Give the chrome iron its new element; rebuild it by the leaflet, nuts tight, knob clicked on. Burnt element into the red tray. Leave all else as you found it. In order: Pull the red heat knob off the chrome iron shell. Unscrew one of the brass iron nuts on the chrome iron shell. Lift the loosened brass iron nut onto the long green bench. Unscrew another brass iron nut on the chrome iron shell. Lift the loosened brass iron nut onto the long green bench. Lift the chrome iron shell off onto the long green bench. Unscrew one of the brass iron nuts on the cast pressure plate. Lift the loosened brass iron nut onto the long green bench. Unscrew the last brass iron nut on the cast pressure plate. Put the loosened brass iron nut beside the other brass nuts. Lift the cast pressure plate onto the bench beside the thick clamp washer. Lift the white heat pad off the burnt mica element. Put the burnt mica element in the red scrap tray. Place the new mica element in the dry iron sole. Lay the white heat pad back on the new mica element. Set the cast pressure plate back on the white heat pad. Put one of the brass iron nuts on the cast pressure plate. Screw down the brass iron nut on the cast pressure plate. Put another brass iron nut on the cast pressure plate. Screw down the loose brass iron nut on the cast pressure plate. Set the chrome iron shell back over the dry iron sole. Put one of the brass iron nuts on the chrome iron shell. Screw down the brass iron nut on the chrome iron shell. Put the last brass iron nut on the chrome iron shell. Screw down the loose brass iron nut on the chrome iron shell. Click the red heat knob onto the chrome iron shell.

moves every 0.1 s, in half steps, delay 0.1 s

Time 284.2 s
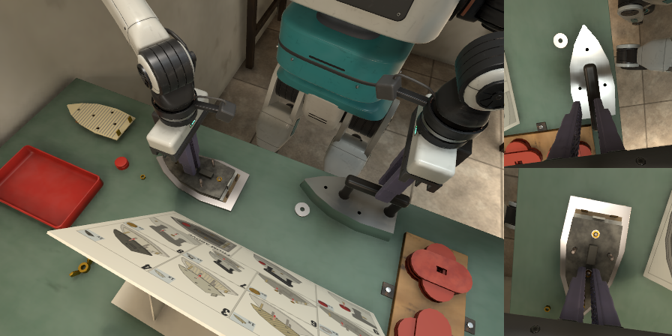C558 R472636334500600500474500403009e434544394 L563615312500600500539500592021e637547298

R500500500500476500500
hold
R500500500500508500500
R500500500500550500500
R500500502500594500500
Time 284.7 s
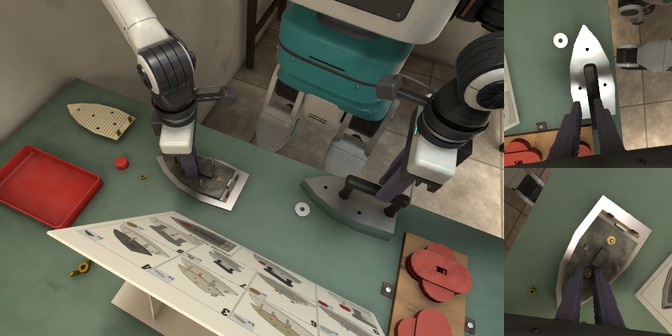C558 R472636334500600500502500400015e434544394 L563615312500600500539500592021e637547298

R500500502500614500500e502490500
R500500502500610500492
R502500500500568500500
R502500500
hold
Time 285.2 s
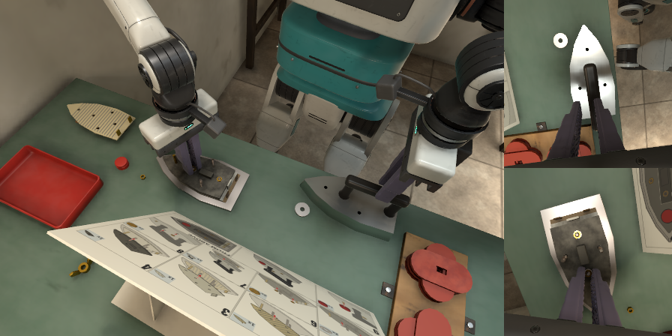C558 R473636334500600500425500433010e434543393 L563615312500600500539500592021e637547298

R500500500500492498496
R500500498500452498500
R500500498500406500500e498506500
R500500498498386500500
R500500498500392500510
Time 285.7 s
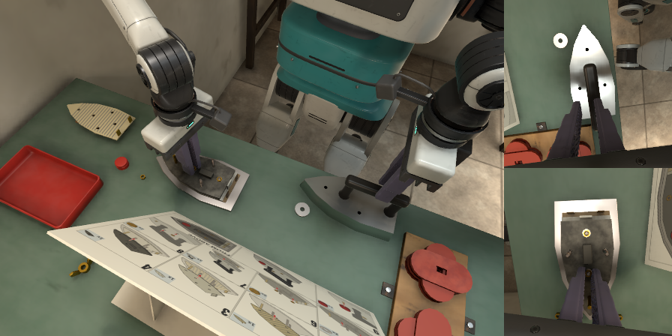C558 R472636334500600500453500412010e434544394 L563615312500600500539500592021e637547298

R502500500500434500505
R502500500500486500500e502492500
R500500502500546500500
R498500500500594500500
R500500502500612500500
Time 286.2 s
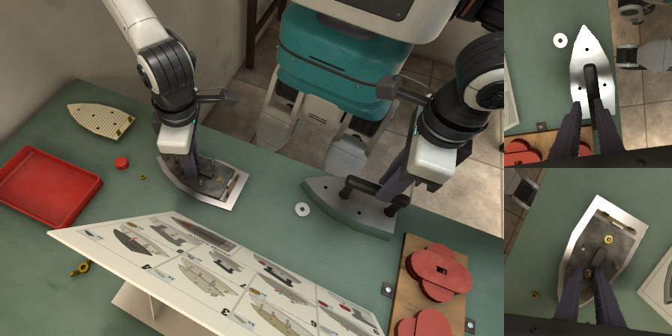C558 R473636334500600500488500401015e434544394 L563615312500600500539500592021e637547298

R500500502500608500492
R500500502500568500500e502492500
R500500500500524500500
hold
R500500500500492500497
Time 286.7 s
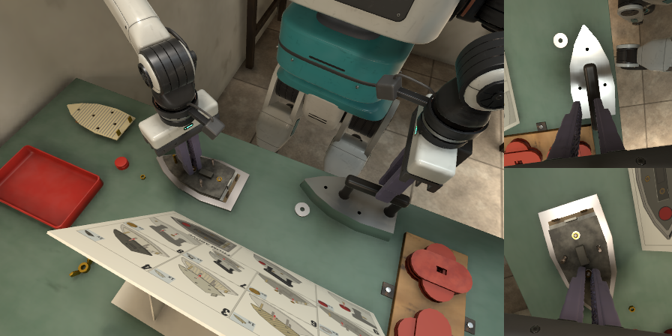C558 R473637334500600500424500434010e434543394 L563615312500600500539500592021e637547298

R500500500500450500497
R500500498500406500497
R500500498500386500497e498506500
R500500498500392500506
R500500500500434500500
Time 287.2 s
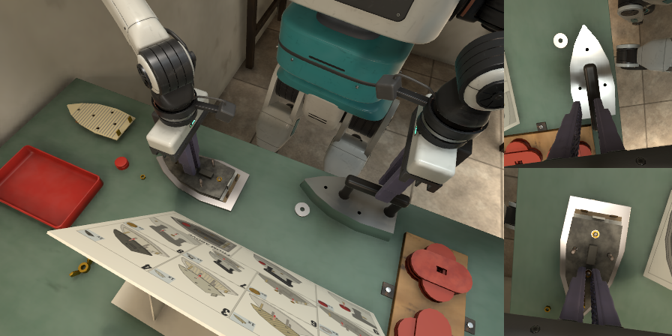C558 R472636334500600500474500404009e434544394 L563615312500600500539500592021e637547298

R500500500500478500500
hold
hold
hold
hold
R500500500500548500500
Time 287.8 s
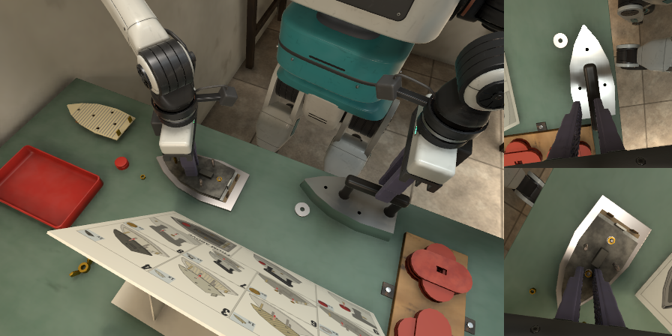C558 R472637334500600500503500400015e434545394 L563615312500600500539500592021e637547298

R500500500500598500500e503492497
R500500502500614500500
R500500502500608500492
R500500502500568500500
R500500500500524500500
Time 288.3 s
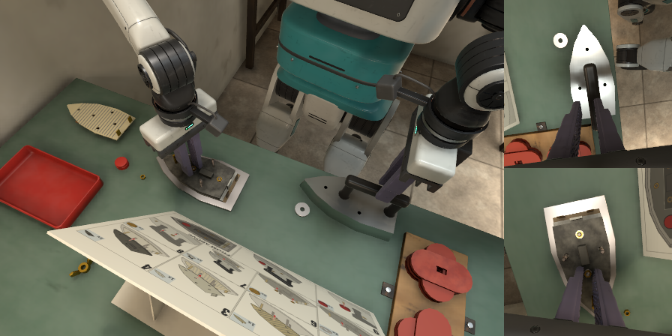C558 R473637334500600500427500431015e434543394 L563615312500600500539500592021e637547298

hold
hold
hold
R500500500500492500500
R500500498500450500497e500498500
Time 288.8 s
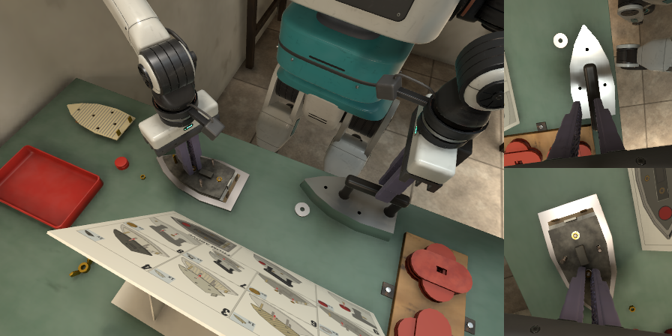C558 R473637334500600500425500434009e434543394 L563615312500600500539500592021e637547298

R498500498500406500497
R500500498500388500497
R500500498500392500506e500502500
R500500498500432500500
R500500500500486500500
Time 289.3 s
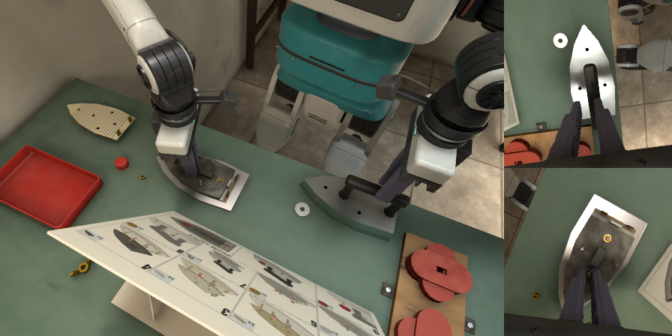C558 R472637334500600500499500400011e434544394 L563615312500600500539500592021e637547298

R500500502500546500500
R500500502500592500500
R500500502500612500500
R500500502500608500492e502490500
R500500500500568500500
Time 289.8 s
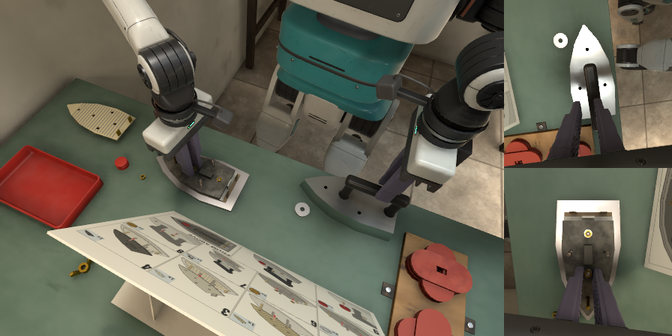C558 R472637334500600500439500421015e434544394 L563615312500600500539500592021e637547298

R502500500500524500500
hold
hold
hold
R498500500500492500496
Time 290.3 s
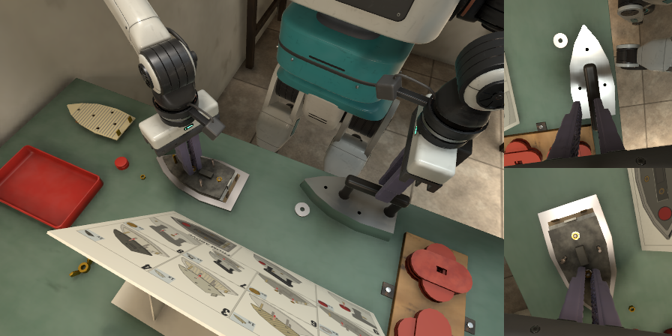C558 R473636334500600500425500434010e435543393 L563615312500600500539500592021e637547298

R498500500500450500500
R500500498500406500500
R500500498500388500504
R500500498500392500510e500502500
R500500498500434500506
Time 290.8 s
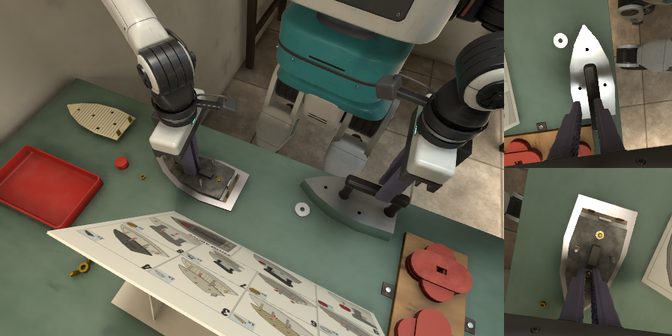C558 R472636334500600500484500401009e434544394 L563615312500600500539500592021e637547298

R500500500500486500500
R500500502500546500500
R500500502500592500500
R500500500500612500500
R500500502500608500492e503490497
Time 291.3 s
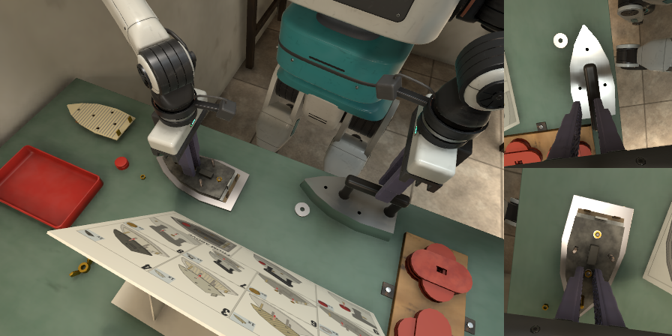C558 R472636334500600500457500410015e434544394 L563615312500600500539500592021e637547298

R500500502500568500500
R500500500500524500500
hold
R500500500500492500496
R500500498500450500500
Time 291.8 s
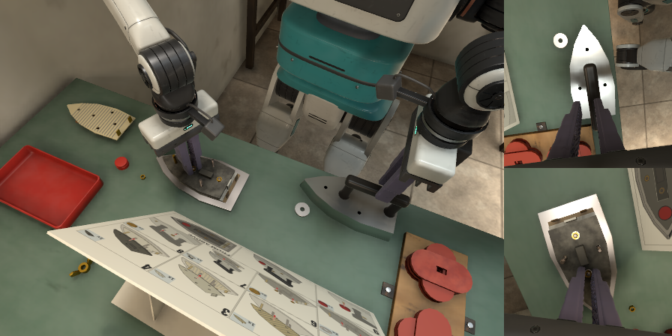C558 R473637334500600500425500434010e434543393 L563615312500600500539500592021e637547298

R500500498500406500500
R500500498500388500500e498506500
R500500498500392500510
R500500498500432500505
R500500500500486500500
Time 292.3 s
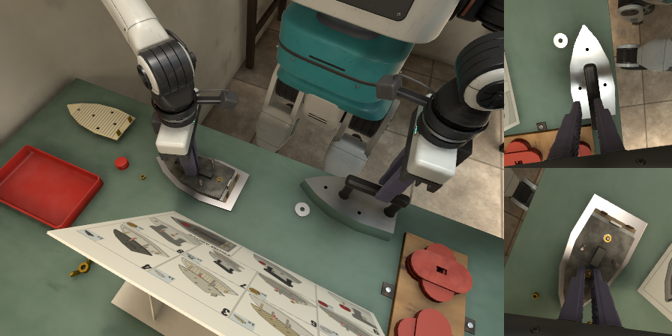C558 R472636334500600500499500400010e434544393 L563615312500600500539500592021e637547298

R500500500500546500500
R500500502500592500500e502492500
R500500502500612500500
R502500502500608500492
R500500502500568500500e502490500
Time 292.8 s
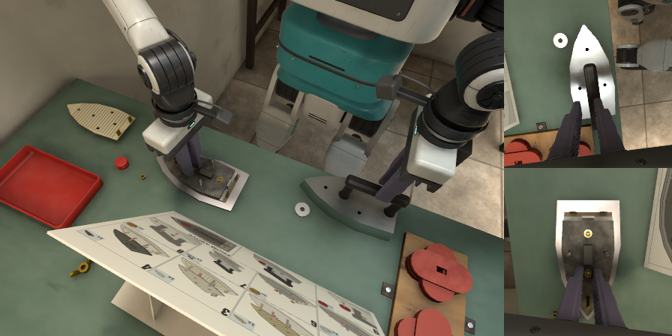C558 R473637334500600500439500421009e434544393 L563615312500600500539500592021e637547298

R500500500500524500500
hold
R500500500500492500497
R500500498500450500500
R498500498500406500497
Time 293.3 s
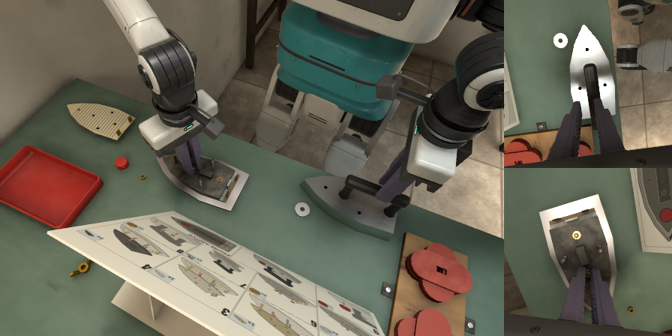C558 R473637334500600500430500429009e435543393 L563615312500600500539500592021e637547298

R500500498500388500500
R500500498500392500506e498502502
R500500498500432498500
R500500500500486500500
R500500500500546500500
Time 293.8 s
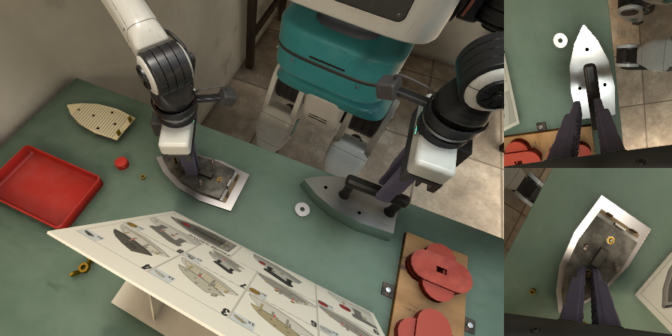C558 R472637334501600500502500400011e434544394 L563615312500600500539500592021e637547298

R500500502500592500500
R500500502500614500500
R500500502500608500492e502490500
R500500502500568500500
hold
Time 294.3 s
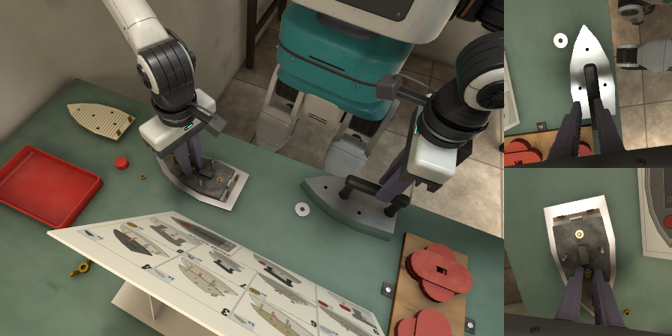C558 R472636334500600500427500431015e434543394 L563615312500600500539500592021e637547298

hold
R500500498500500500500
hold
R500500498500492500500
R500500498500450500497
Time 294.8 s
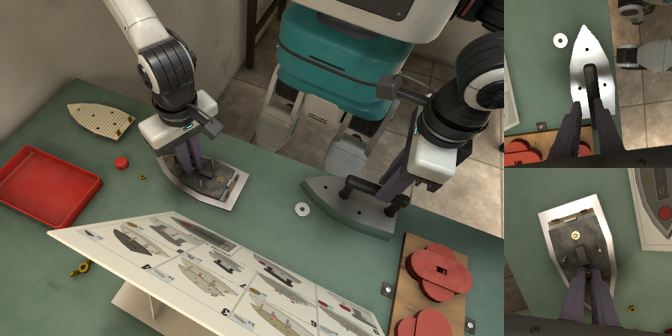C558 R473636334500600500425500434010e434543393 L563615312500600500539500592021e637547298

R500500498500406500497
R500500498500388500497e498502502
R500500498500392500506
R500500498500432500500
hold
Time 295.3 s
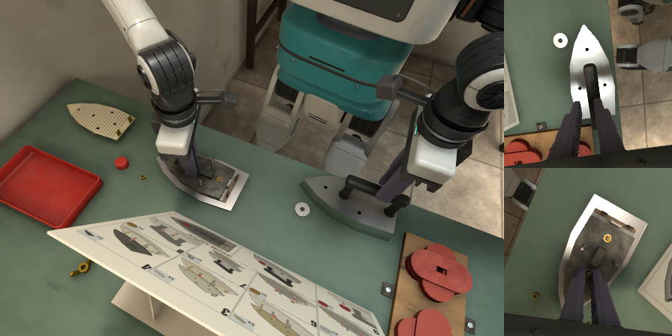C558 R472636334500600500499500400011e434544393 L563615312500600500539500592021e637547298

hold
hold
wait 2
R500500502500548500500
R501500504500598500500
R500500502500614500500e500488502
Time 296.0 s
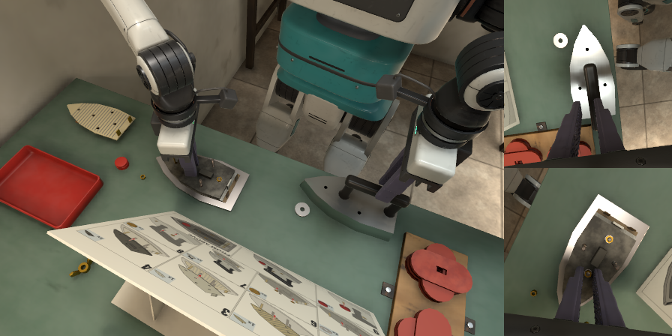C558 R472636334500600500488500401015e434545394 L563615312500600500539500592021e637547298

R500500502500608500492
R500500502500568500500
hold
hold
R500498500500492500500
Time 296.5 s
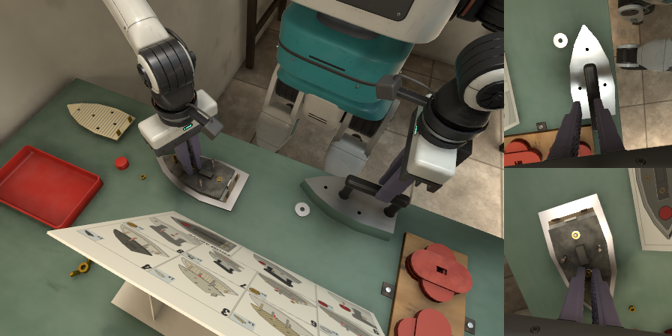C558 R473637334500600500425500434010e434543394 L563615312500600500539500592021e637547298

R500498498498452500500
R500498498498406500496
R500500498500386500500e500502500 L500500500
R500500498500392500510
R500500500500434502506
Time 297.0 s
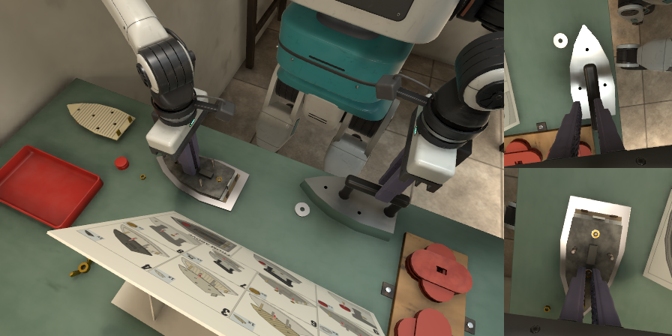C558 R472636334501600499474500403009e434544394 L563615312500600500539500592021e637547298

R500500500500486502500
R500500500500546500500
R500500500500592500500
R500500502500612500500e502490500
R500500502500608500492
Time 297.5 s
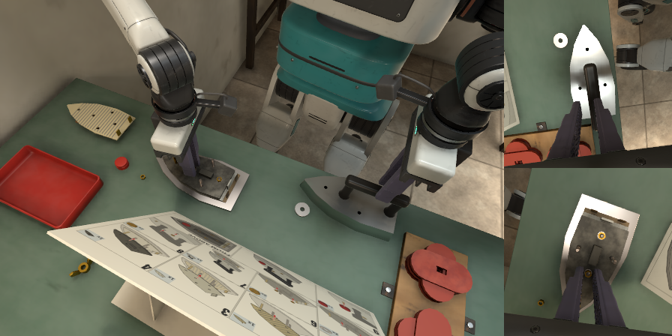C558 R472636334500600500468500405015e434544394 L563615312500600500539500592021e637547298

R500500502500568498500
R500500500500524498500
R500500500500504500500
R500500500500492500500
R500500498500450500490
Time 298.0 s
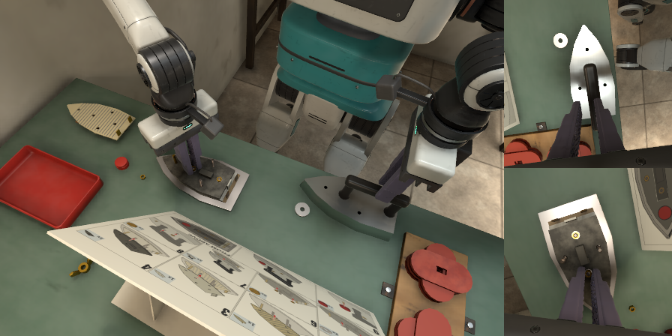C558 R473636334500600500424500435010e434543394 L563615312500600500539500592021e637547298

R500500498500406500500e500504498
R500500498500388500500
R500500498500392500510
R500500500500432500505
R500500500500486500500
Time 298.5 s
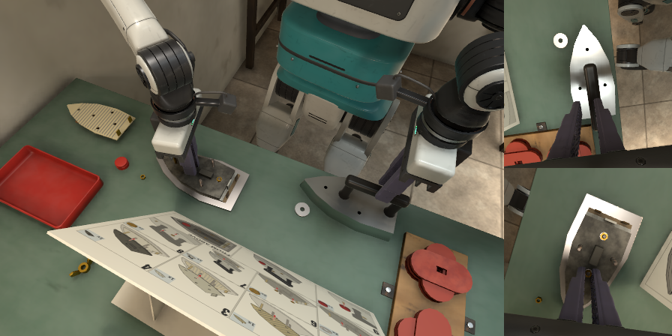C558 R472636334500600500493500400010e434545394 L563615312500600500539500592021e637547298

R500500502500546500500e502492500
R500500502500592500500
R502498502500612500500
R500500502500608500492
R500500500500568500500e502492500
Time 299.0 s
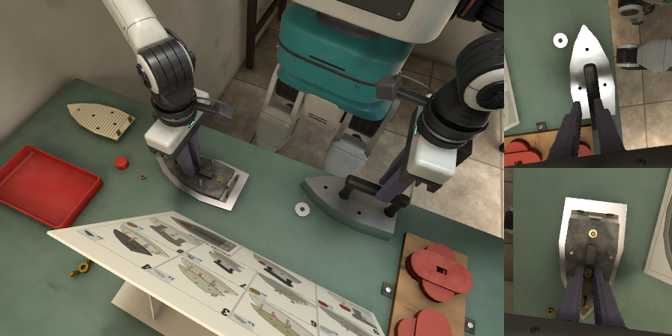C558 R473636334500600500448500415015e434544394 L563615312500600500539500592021e637547298

R500500500500524500500
hold
R500500500500492500497
R498500498500450500497
R498500498500406500497
